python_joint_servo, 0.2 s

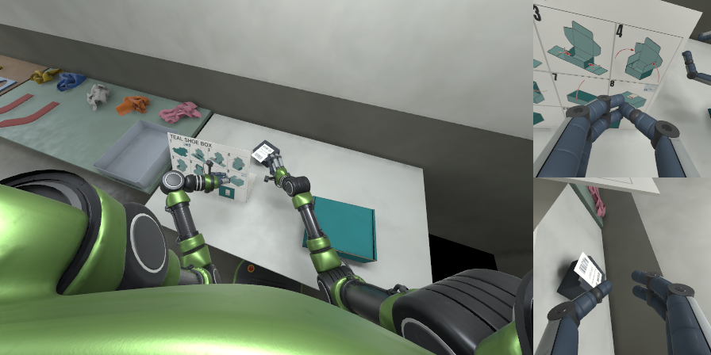R joints -27 1 99 15 -56 -2, 598 82 973, 84 53 -10, 21 -14 97, 26, tips 0 -22 145, 12 21 147, -12 21 146. L joints 33 -12 123 64 -104 57, 459 271 977, 65 -18 -74, -13 -98 13, 0, tips 0 4 144, 12 -5 146, -12 -4 146. Torso joints 679. Base. Camera 98 13 1668, 49 9 -86, 18 -98 0
right.servo_j([-0.467, 0.009, 1.725, 0.267, -0.980, -0.041])
right.gripper.move(0.026)
right.move_thumb(0.000, -0.022, 0.145)
right.move_index(0.012, 0.021, 0.147)
right.move_middle(-0.012, 0.021, 0.146)
left.servo_j([0.584, -0.215, 2.149, 1.119, -1.821, 0.990])
left.gripper.move(0.000)
left.move_thumb(0.000, 0.004, 0.144)
left.move_index(0.012, -0.005, 0.146)
left.move_middle(-0.012, -0.004, 0.146)
torso.move(0.679)
base.move(0.000, 0.000, 0.000)

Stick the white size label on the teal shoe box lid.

right.servo_j([-0.464, 0.015, 1.686, 0.279, -0.949, -0.060])
right.move_index(0.012, 0.021, 0.146)
left.move_thumb(0.000, 0.003, 0.144)
left.move_middle(-0.012, -0.002, 0.146)
